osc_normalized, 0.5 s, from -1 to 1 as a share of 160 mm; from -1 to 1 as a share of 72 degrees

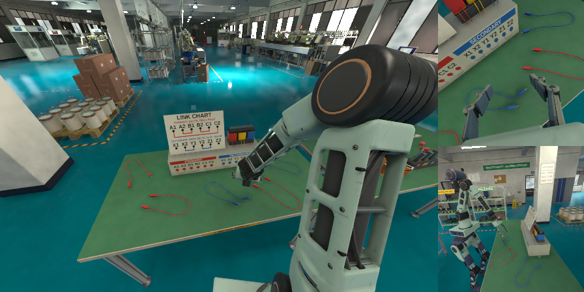R 511 51 153, 53 -7 -84, -14 -99 -1, 95. Base. Camera 6 143 752, 79 7 -61, 9 -100 0

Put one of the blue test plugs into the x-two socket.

[-0.071, -0.017, -0.254, -0.004, 0.004, -0.496, 0.60, 0.000, 0.000, 0.000]
